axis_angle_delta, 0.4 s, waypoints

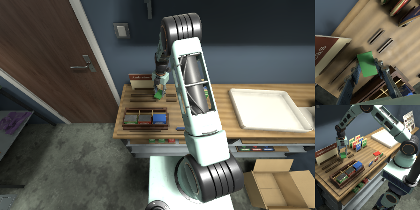R 576 119 902, -2 2 -100, -50 -87 -1, 49. Base. Head 0 55. Camera -8 135 1581, 57 0 -82, 0 -100 0

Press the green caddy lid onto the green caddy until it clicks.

position: -9.7 8.8 1.9; rotation: -0.02 0.08 -1.00 28.3; gripper: 4.0
base: 0.0 0.0 0.0
